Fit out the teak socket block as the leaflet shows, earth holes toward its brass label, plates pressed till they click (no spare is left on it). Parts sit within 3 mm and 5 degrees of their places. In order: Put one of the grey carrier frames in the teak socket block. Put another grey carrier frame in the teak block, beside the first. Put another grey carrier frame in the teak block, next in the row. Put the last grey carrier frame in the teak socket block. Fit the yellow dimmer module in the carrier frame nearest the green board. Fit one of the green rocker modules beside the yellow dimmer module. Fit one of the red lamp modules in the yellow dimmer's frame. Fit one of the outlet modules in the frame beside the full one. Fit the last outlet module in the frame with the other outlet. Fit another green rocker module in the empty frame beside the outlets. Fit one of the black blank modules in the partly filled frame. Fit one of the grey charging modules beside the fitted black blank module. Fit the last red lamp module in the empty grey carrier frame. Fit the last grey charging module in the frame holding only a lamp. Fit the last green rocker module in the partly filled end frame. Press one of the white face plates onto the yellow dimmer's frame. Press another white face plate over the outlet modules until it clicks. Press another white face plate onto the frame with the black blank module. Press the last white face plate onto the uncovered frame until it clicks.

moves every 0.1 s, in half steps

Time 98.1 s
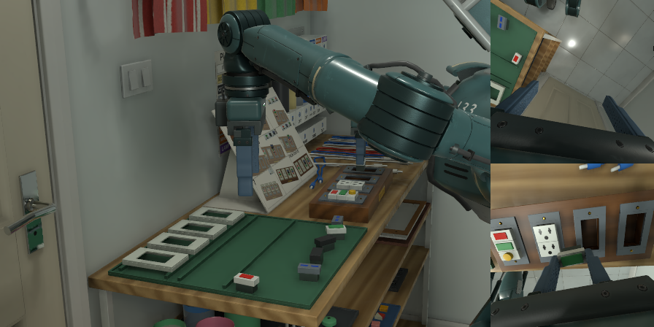C515 R576620697500600499528501596043e641579661 L497573492499600501491501400110e541539434

R537516565503526500500
R519534534501512498500
R508538513
R502530504
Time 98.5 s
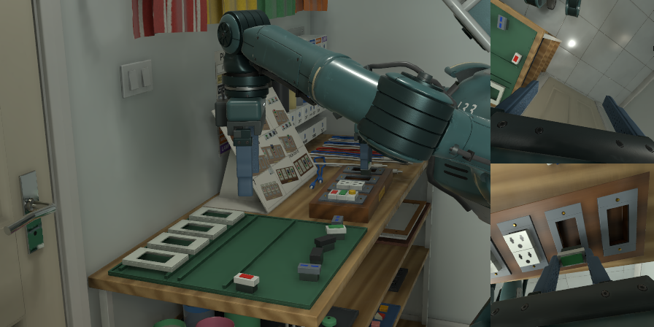C515 R580627703500600499536501593043e641578661 L497573492499600501491501400110e541539434

R502518501
hold
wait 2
R500502500
R497506500500500503500
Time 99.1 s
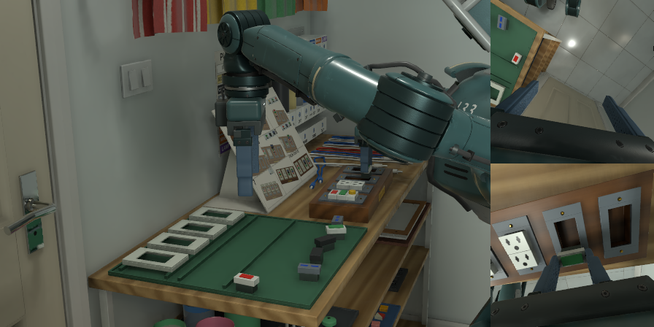C515 R580628703500600500536500593043e642578661 L497573492499600501491501400110e541539434

R499510502
R500510500
R500510500
R500510500
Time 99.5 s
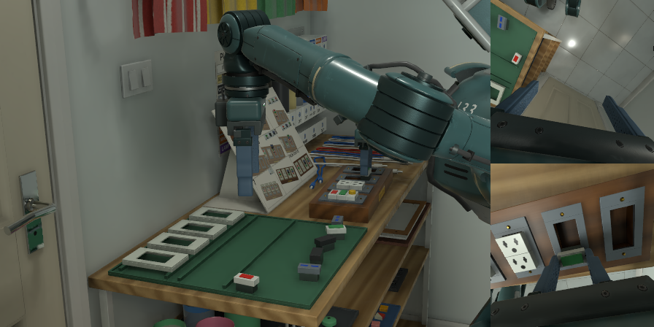C515 R580630703499600500536501593043e642578661 L497573492499600501491501400110e541539434

R500508500
R501508498
R501510498
R503512500e501506498
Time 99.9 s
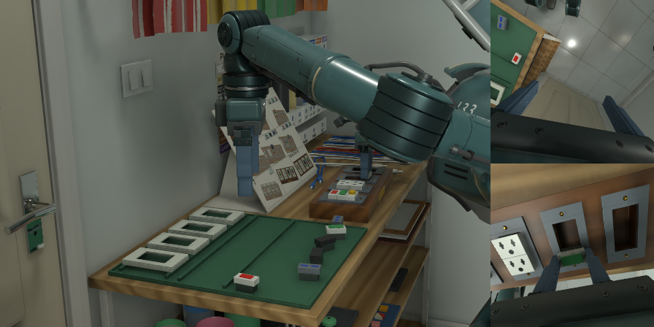C515 R580633703499600500536501593043e642578661 L497573492499600501491501400110e541539434

R502508501e498510499
Re497506500
hold
hold
hold
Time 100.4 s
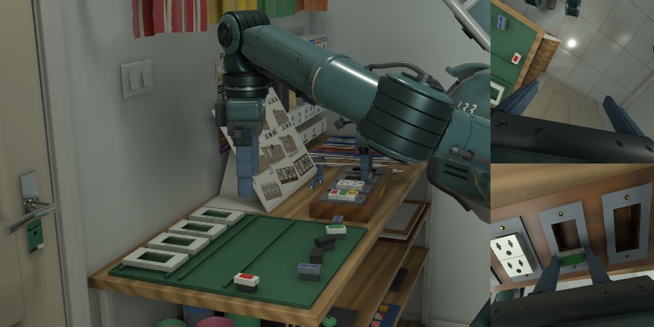C515 R580634703499600500536501593043e642580661 L497573492499600501491501400110e541539434

R500502500500500500513
hold
hold
hold
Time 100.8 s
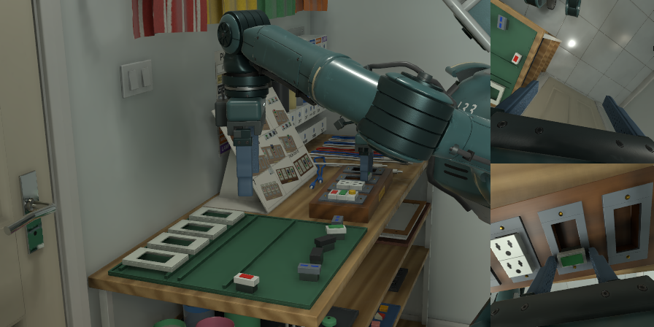C515 R580634703499600500536501593056e642580661 L497573492499600501491501400110e541539434

R500490500
R500474500
R494460485500502500500
R483452460500506500500
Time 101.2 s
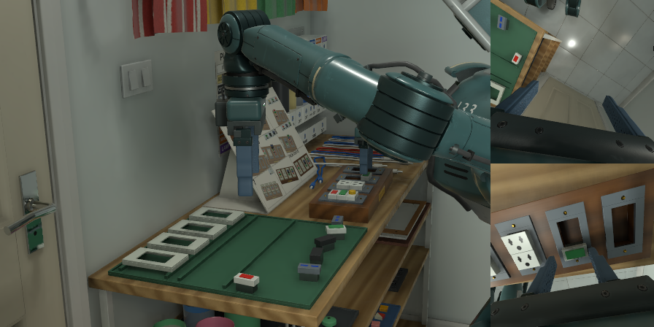C515 R580629702499600500537501593056e642579661 L497573492499600501491500400110e541539434

R471460429498512499500e505506496
R461480399498518499500e501506498
R455496382498520499500e497504500
R454502377498520499500e488498506
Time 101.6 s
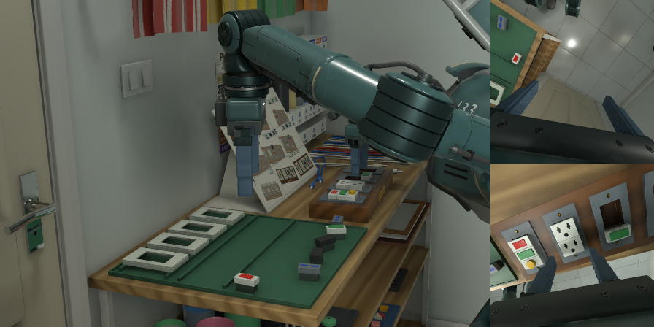C515 R571623682499600500548500588056e643580660 L497573492499600501491500400110e541539434

R453502375497520500500e477494511
R453502375497520500500e465488517
R452500377497520500500e449478522
R454502377498522499500e432472524
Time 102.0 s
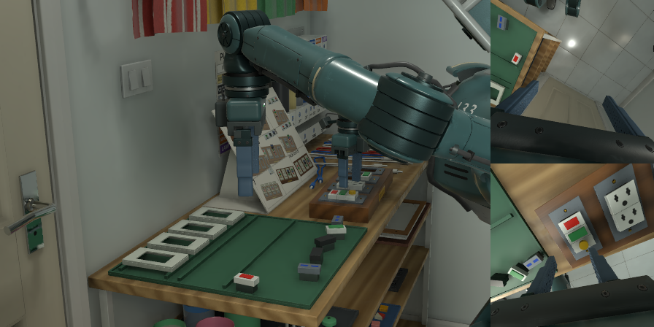C515 R559624652499600500562500578056e635577664 L497573492499600501491500400110e541539434

R454500377498522499500
R454500377497520500500
R454502377497520500500
R453502375498522499500
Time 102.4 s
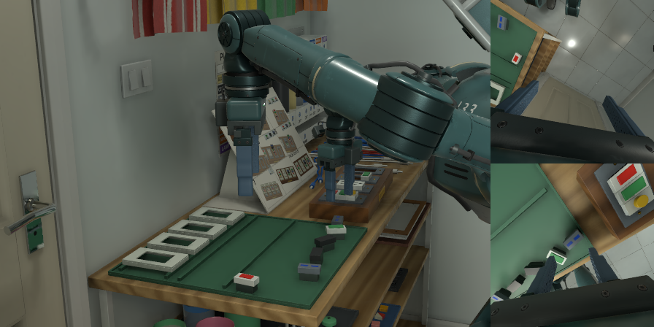C515 R550624629499600500572500569056e614566669 L497573492499600500491500400110e541539434

R455502382498520499500
R456500385498518499500e363444473
R463510405497516500500e386456465
R473526435497512500500
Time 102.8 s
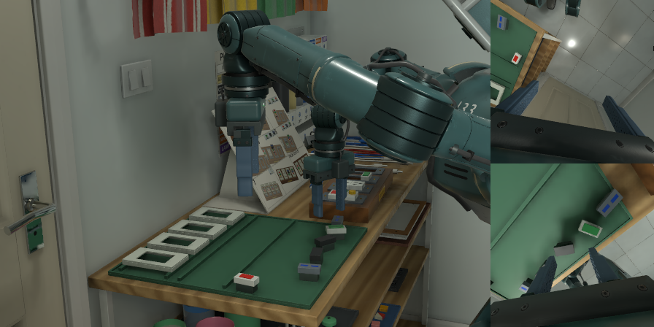C515 R540625603500600500582500558056e585555664 L497574492499600501491500400110e541539434

R485532464
R492528484499502502500
R498518496
hold
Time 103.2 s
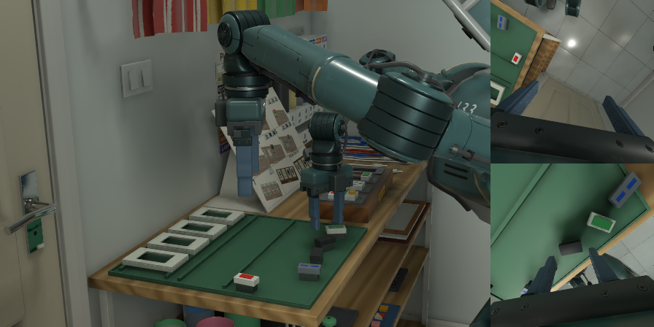C515 R539630600499600500583501556056e578555661 L497573492499600501491501400110e541539434

hold
hold
R497512500
R494526501500500497500
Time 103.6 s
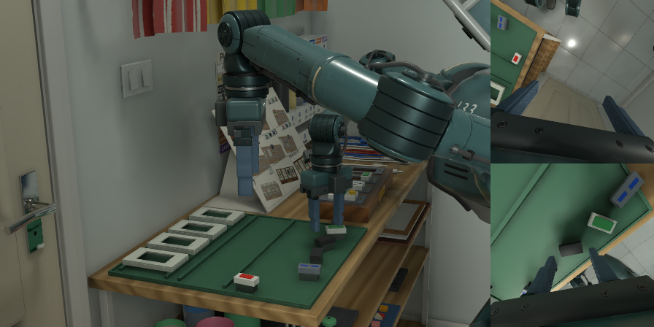C515 R538632600499600500583501556056e578555661 L497573492499600501491501400110e541539434

R494534501
R497534500
R499526502
R500516500
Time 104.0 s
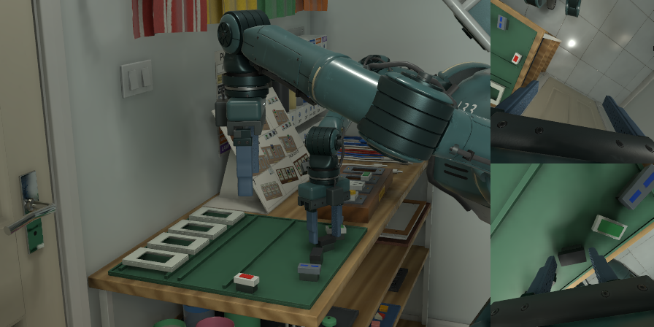C515 R538639601500600500583500556056e576558660 L497573492499600501491501400110e541539434

R500508500
hold
hold
R500500500500500500460
R500500500500500500460
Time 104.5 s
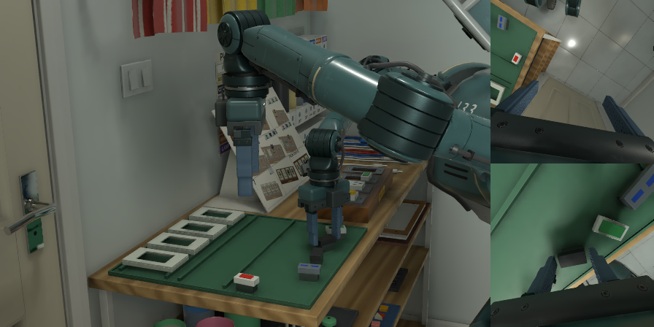C515 R538639601500600500583500556050e575558660 L497573492499600501491501400110e541539434

R500500500500500500460
R500500500500500500460
R500500500500500500490
R500500500500500500490
R500496500500500500490
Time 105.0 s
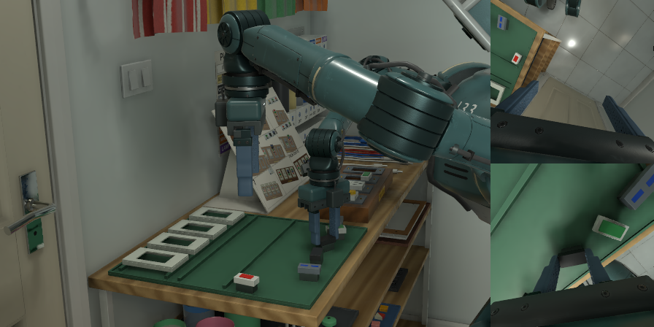C515 R538639601500600500583500556043e575558660 L497573492499600501491501400110e541539434

R500482500
R500464500
R500434503e516472502
R503416512
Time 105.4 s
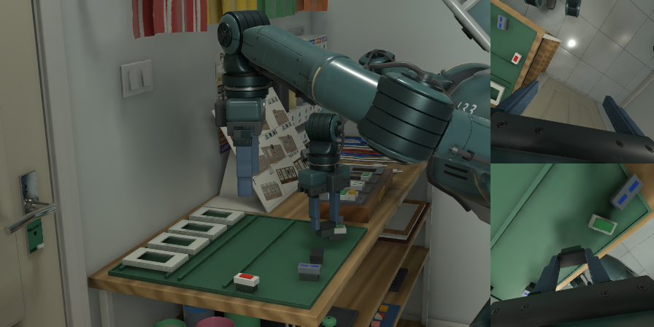C515 R538628601500600500583500556043e578555661 L497574492499600501491501400110e541539434

R516432552500492500500
R530458594500484500500
R537482615500480500500
R539496621503480500500
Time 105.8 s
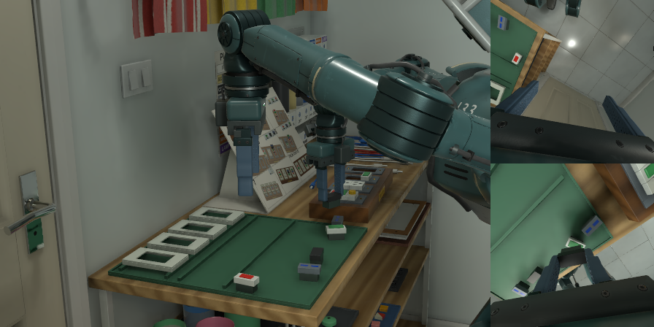C515 R545620621500600499576501565043e600559668 L497573492499600501491501400110e541539434

R540502624503480500500
R539502626502478501500
R539502626502478501500
R542502625503480500500e580546482
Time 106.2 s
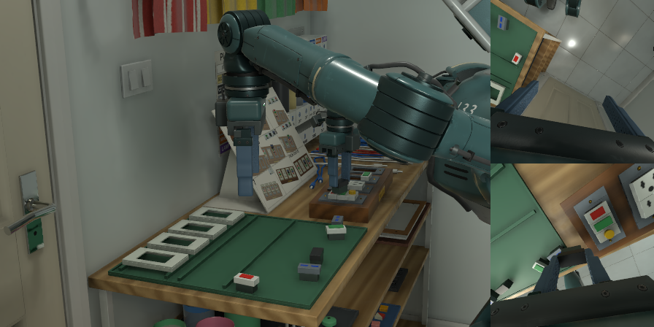C515 R553620645499600499566501575043e624571667 L497573492499600501491501400110e541539434

R540500627503480500500e561542481
R540502627503480500500e548528483
R541502630503480500500e535518486
R542502628504480498500e522510491
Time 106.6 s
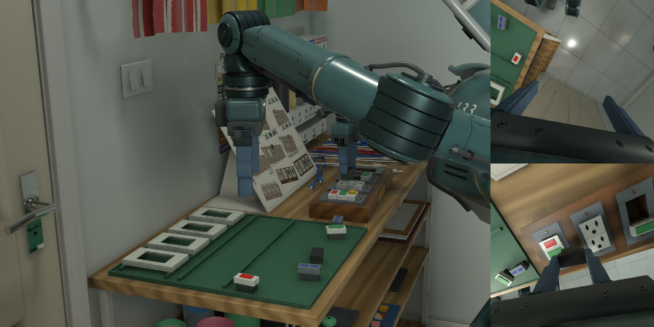C515 R563620675500600499552501585043e636578663 L497573492499600501491501400110e541539434

R542500628503478500500e511502496
R540502624503480500500e503496500
R537504615503482500500e492494504
R530506594503484500500e488492506
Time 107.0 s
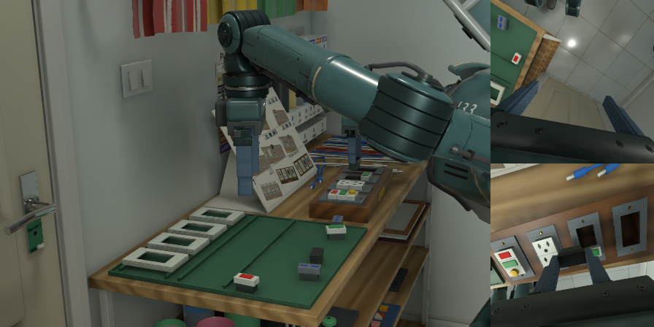C515 R572621700499600499539501592043e636578663 L497573492499600501491501400110e541539434

R520522560503490500500e496494502
R510540527
R504538511
R502526504
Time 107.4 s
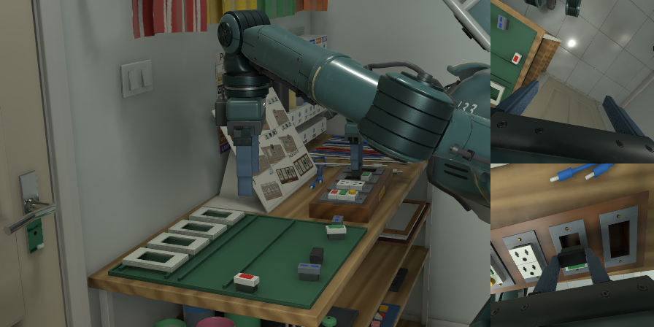C515 R574627706500600500536500593043e636577664 L497573492499600501491501400110e541539434

R500512500
R500504500
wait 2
R500500500
R501502498500498500500
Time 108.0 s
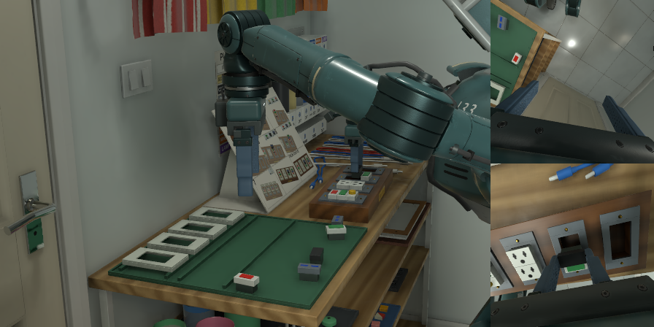C515 R574629706500600500536500593043e636577664 L497573492499600501491501400110e541539434

R504506498
R504508498
R503510500
R500510500
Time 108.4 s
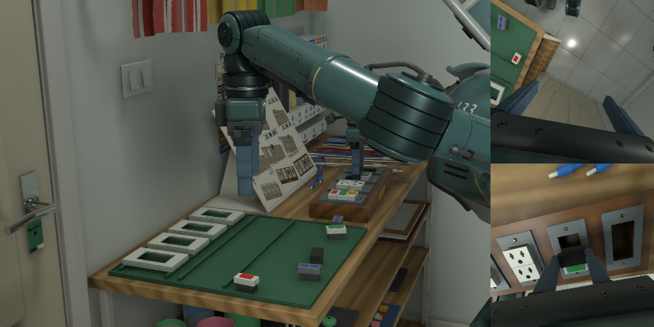C515 R574630705500600500536500593043e637577663 L497573492499600501491501400110e541539434

R500510500
R500510500
R503510500
R501510498
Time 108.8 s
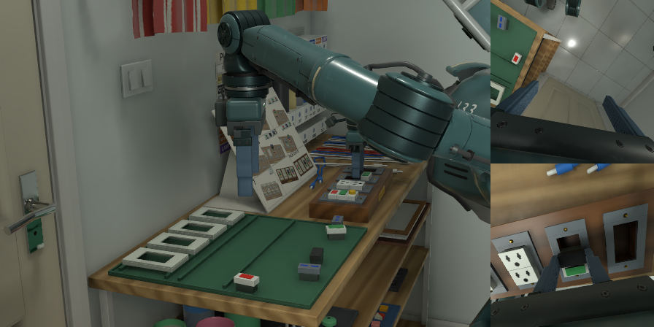C515 R575633705500600500536500593043e637577663 L497573492499600501491501400110e541539434

R500508500e497506500
R500504500e497506500
Re500502500
hold
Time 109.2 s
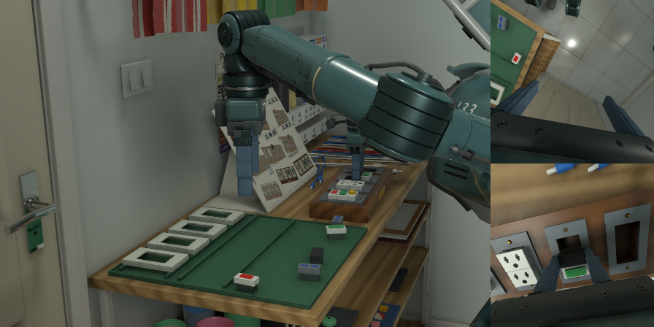C515 R574634705500600500536500593043e637578663 L497573492499600501491501400110e541539434

hold
R500502500501500498513
hold
hold
hold
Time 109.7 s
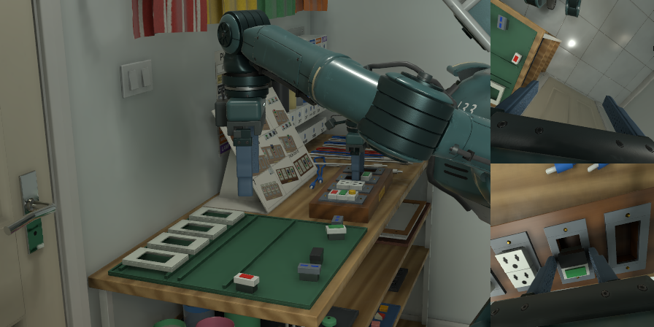C515 R575634705501600501536499593056e637578663 L497573492499600501491501400110e541539434

R500496500
R500482500
R498468496
R491456476
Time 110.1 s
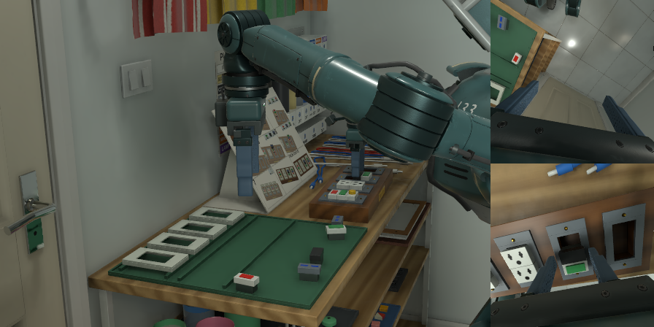C515 R574631705500600501536499593056e637578663 L497573492499600501491501400110e541539434

R483454450498498499500e504504498
R473472415498496499500e505510496
R464490391e508508496
R462500380497496500500e500500500
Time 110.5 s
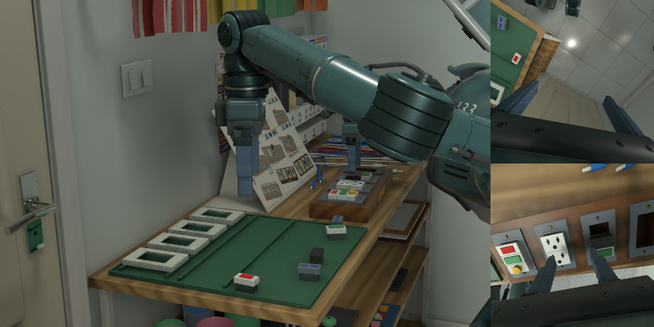C515 R568623688501600501534499594056e638579662 L497573492499600501491500400110e541539434

R460502376497496500500e489496504
R460500376497496500500e478492509
R460500376497496500500e468486513
R462502377497496500500e455478517
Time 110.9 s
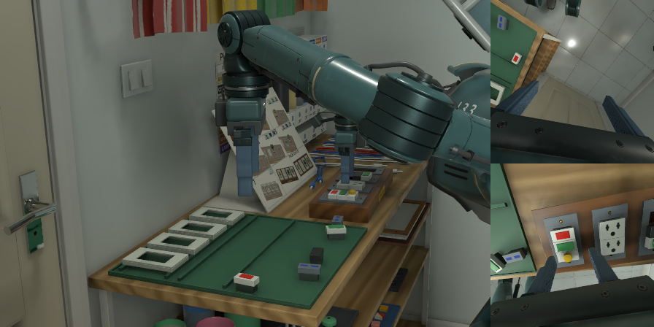C515 R560624662500600501531499595056e634577664 L497573492499600501491500400110e541539434

R462502380498496499500e443468520
R464502384498496499500e429460519
R467504393
R476520422497498500500
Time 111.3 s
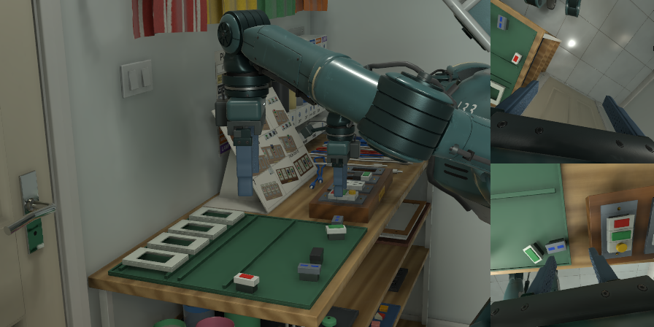C515 R552624640501600501528499596056e619569668 L497573492499600501491500400110e541539434

R484532451
R493532475
R497524490
hold
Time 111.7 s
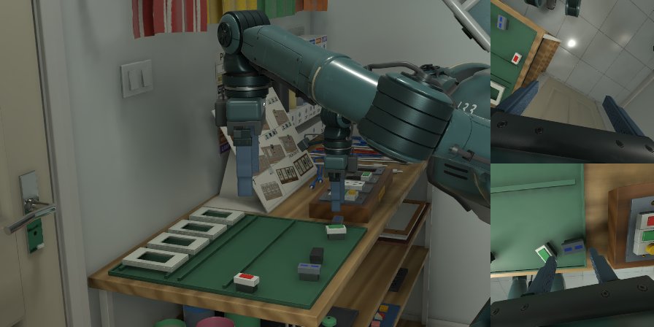C515 R549630630500600500528500596056e613566669 L497573492499600501491500400110e541539434

hold
R500500500
hold
R500502500
R500512503
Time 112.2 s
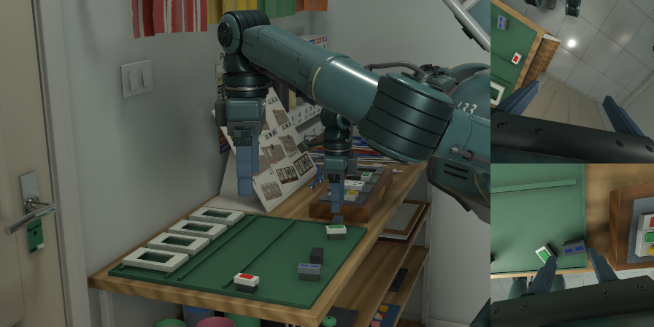C515 R549631630500600500528500596056e613566669 L497573492499600501491501400110e541539434

R501524506
R501532506
R499534504
R499526502
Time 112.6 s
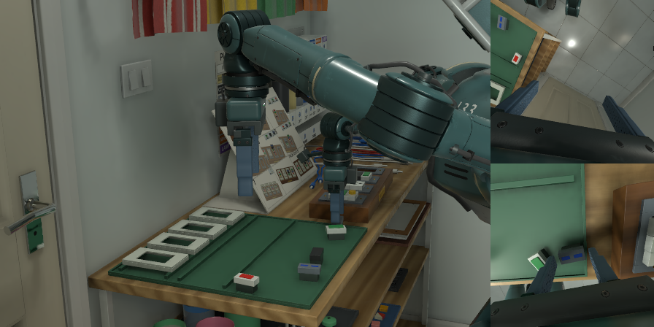C515 R549638631500600500528500596056e612566669 L497573492499600501491501400110e541539434

R500518500
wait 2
R500500500
hold
R500500500498498499460
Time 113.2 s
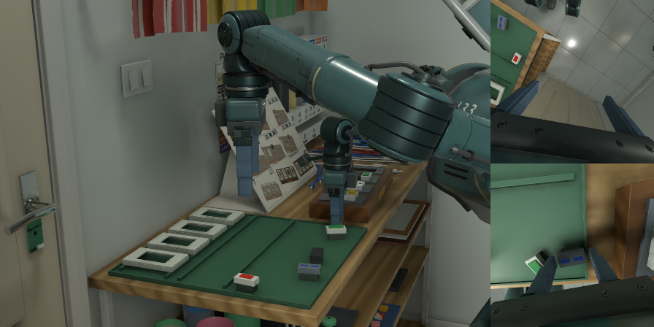C515 R549639631500600500528500596056e611566669 L497573492499600501491501400110e541539434

R500500500498498499460
R500500500500500500460
R500500500500502500460
R500498500500500500490
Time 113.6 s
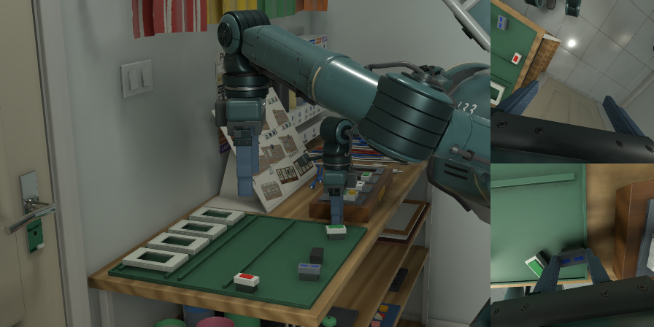C515 R549639631501600500527500596043e611566669 L497573492499600501491501400110e541539434

R500484500500500500490
R500464500500500500490
R500436503
R500418513
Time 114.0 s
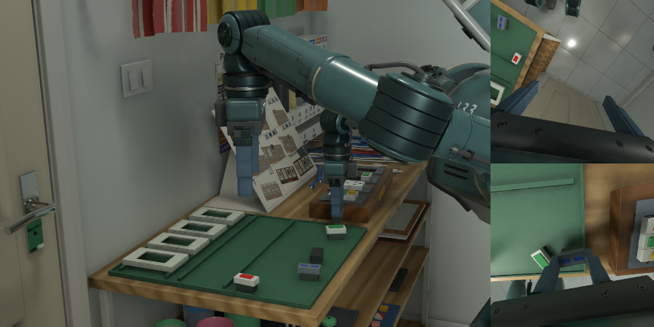C515 R549631632500600499527500596043e614567669 L497573492499600501491501400110e541539434

R509432549502502501500
R519456589
R527480612500504500500
R529494621501504498500
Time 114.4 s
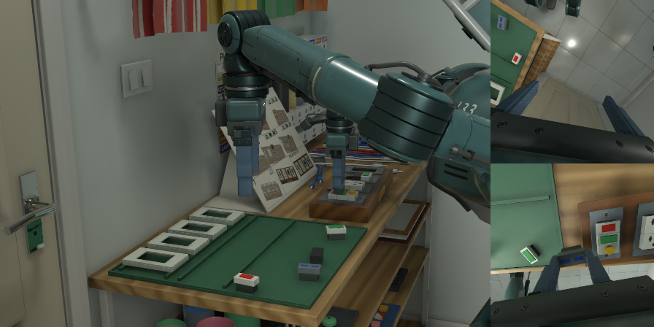C515 R553620648500600499529501596043e626571667 L497573492499600501491501400110e541539434

R530500624501504498500
R529502626503504500500e533518489
R530502627503504500500e520514493
R529502626503504500500e511508496
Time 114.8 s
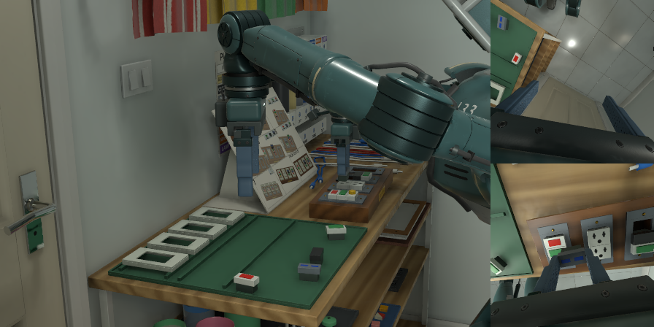C515 R560620675500600499532501595043e634575665 L497573492499600501491501400110e541539434

R529500626503504500500
R528500623503504500500
R526504609503504500500
R522508588e480494507
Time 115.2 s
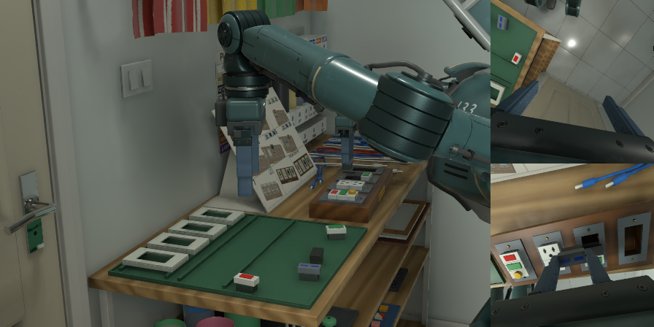C515 R567620700500600499535501594043e632573665 L497573492499600501491501400110e541539434

R512524554503502500500e488500503
R505540524e493500502
R501538508
R500526503
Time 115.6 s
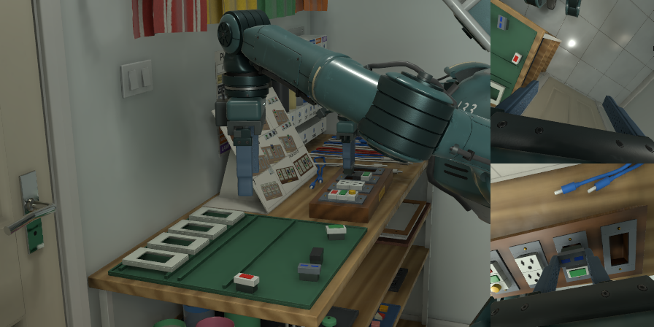C515 R569627708500600500536500593043e631573666 L497573492499600501491501400110e541539434

R500512500
hold
R500500500
hold
R500500500
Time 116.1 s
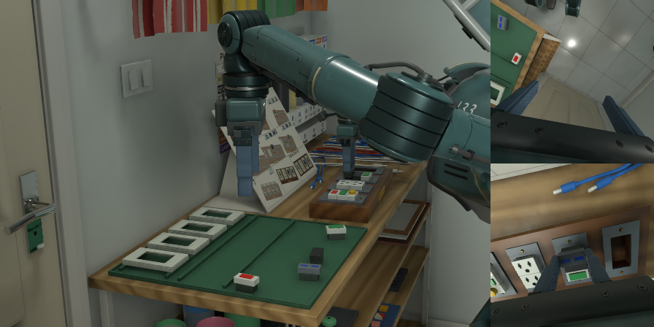C515 R569629708500600500536500593043e631573666 L497573492499600501491501400110e541539434

R503502500
R504504498497502500500
R504508498
R501510498
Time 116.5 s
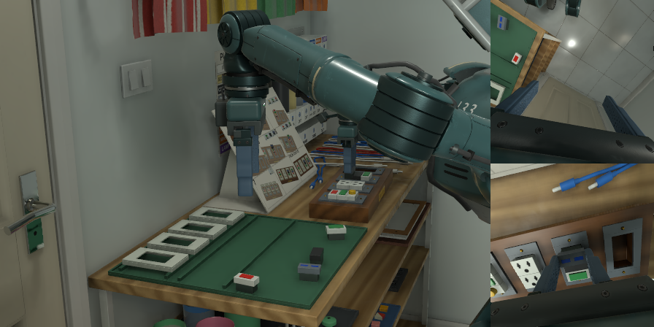C515 R569630707500600498537501593043e631573666 L497573492499600501491501400110e541539434

R500510500
R500510500
R500510500
R500510500
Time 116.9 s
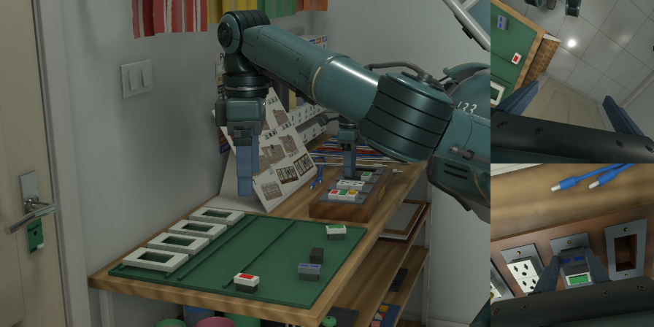C515 R569632707500600499537501593043e631573666 L497573492499600501491501400110e541539434

R502510501
R502510501
hold
hold
R500502500500500500513
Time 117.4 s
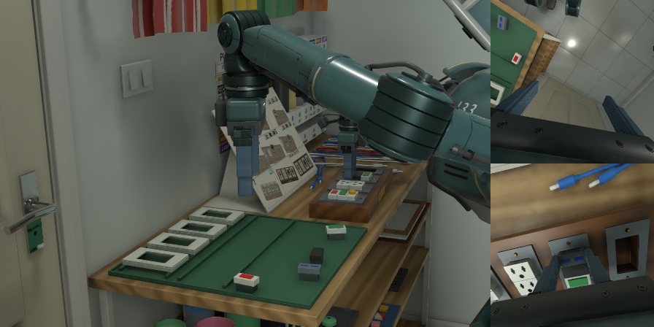C515 R569634707500600499537501593043e631573666 L497573492499600501491501400110e541539434

hold
hold
hold
R498496499
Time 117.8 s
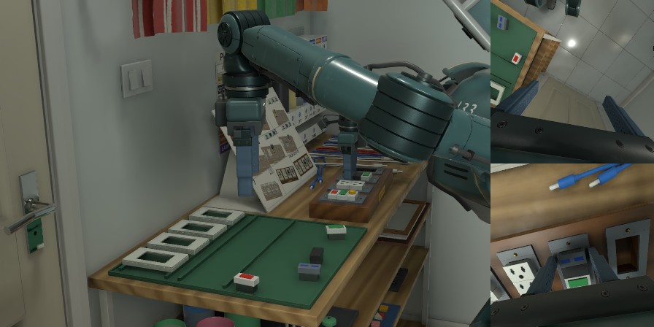C515 R569634707500600499537501593056e631573666 L497573492499600501491501400110e541539434

R498484499
R498468496
R491456478500494500500e508510496
R481454456500488500500
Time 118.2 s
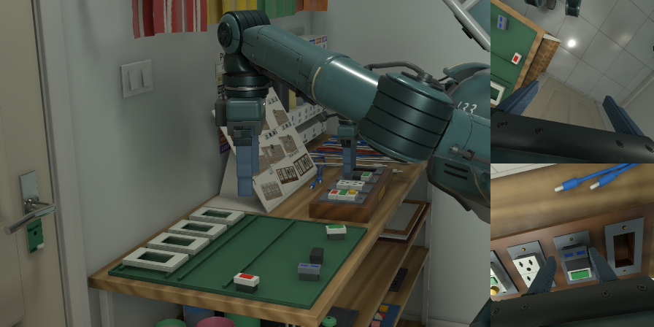C515 R568628705500600499535501594056e632574665 L497573492499600501491501400110e541539434

R464470424500480500500
R453490398500474500500
R448500389500470500500
R446500385497470500500
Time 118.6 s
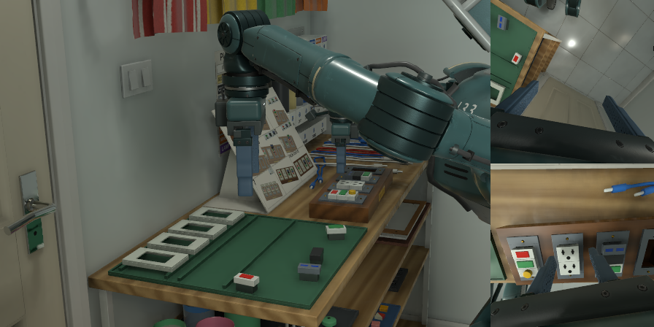C515 R560624689500600500520500598056e631573666 L497573492499600501491501400110e541539434

R446500385497470500500e464492508
R446502385497470500500
R447500386499470502500
R450502386498470499500
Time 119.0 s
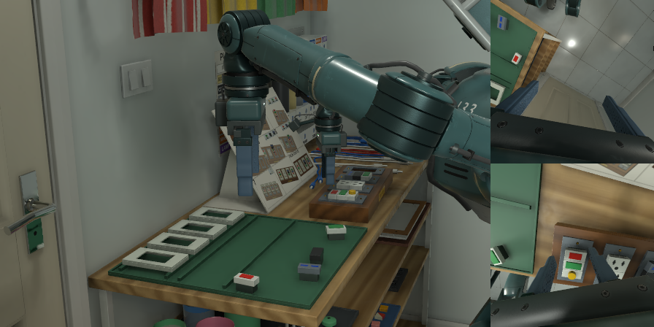C515 R548624664500600499497501600056e622569668 L497573492499600501491500400110e541539434

R449502385498470499500
R447502386497470500500
R448500389499470502500
R447500386499470502500e395466484
